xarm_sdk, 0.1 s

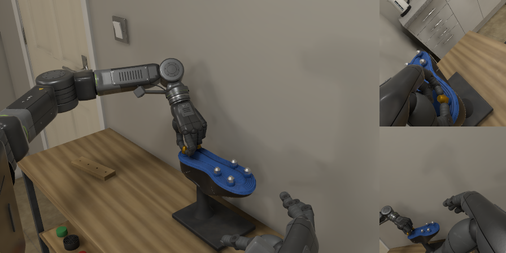R 463 -98 356, -21 95 -22, 93 27 25, 96, tips 15 -12 123, 21 106 124, 4 106 125, -13 107 122, -28 104 102. L 466 418 205, 0 0 -100, -20 98 0, 6, tips 18 -31 106, 18 -61 108, 6 -44 64, -9 -41 57, -22 -41 52. Base. Camera 246 -622 785, 20 88 -43, 97 -24 -6
right.set_servo_cartesian([463.1, -98.5, 355.6, 131.7, -70.6, 152.5])
right.set_gripper_position(850)
right.move_thumb(15.0, -12.0, 123.1)
right.move_index(21.1, 105.7, 124.2)
right.move_middle(4.0, 106.3, 125.3)
right.move_ring(-12.5, 106.7, 121.6)
right.move_little(-28.1, 104.4, 102.2)
left.set_servo_cartesian([465.7, 418.3, 204.6, -179.8, -0.2, -168.3])
left.set_gripper_position(52)
left.move_thumb(17.9, -31.4, 106.3)
left.move_index(18.1, -61.0, 107.8)
left.move_middle(6.2, -43.5, 64.1)
left.move_ring(-9.2, -40.8, 57.3)
left.move_little(-21.5, -41.1, 51.8)
base.move(0.0, 0.0, 0.0)

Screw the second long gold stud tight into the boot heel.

right.set_servo_cartesian([462.9, -98.4, 355.8, 131.5, -70.6, 152.7])
left.set_servo_cartesian([466.0, 419.8, 204.1, -179.8, -0.3, -146.3])
left.set_gripper_position(93)
left.move_thumb(17.9, -27.4, 106.3)
left.move_index(18.1, -63.6, 107.7)
left.move_middle(6.2, -43.4, 64.0)
left.move_ring(-9.2, -40.7, 57.2)
left.move_little(-21.1, -40.8, 52.5)
base.move(0.1, 0.0, 0.0)
